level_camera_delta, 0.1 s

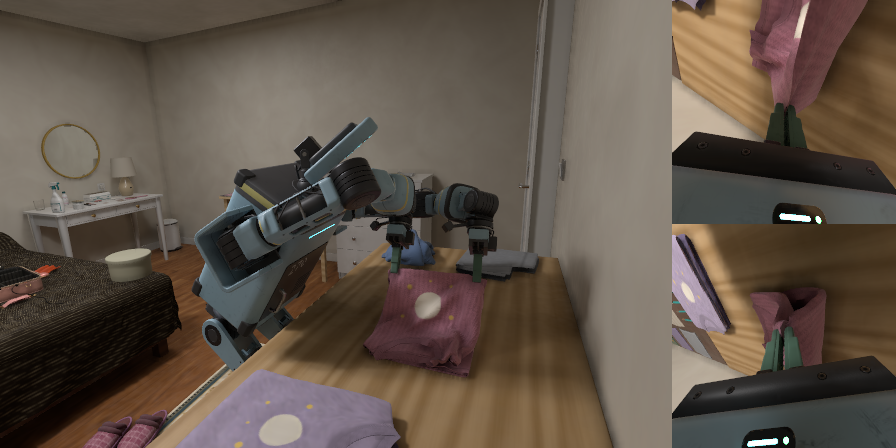R 154 388 1013, -18 87 -45, 34 49 80, 5. L 356 386 920, -18 87 -46, 33 49 81, 3. Base. Camera 1333, -1 24 97, 100 4 0

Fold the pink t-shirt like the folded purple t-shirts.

R497471474487496505495 L503471483487496505497
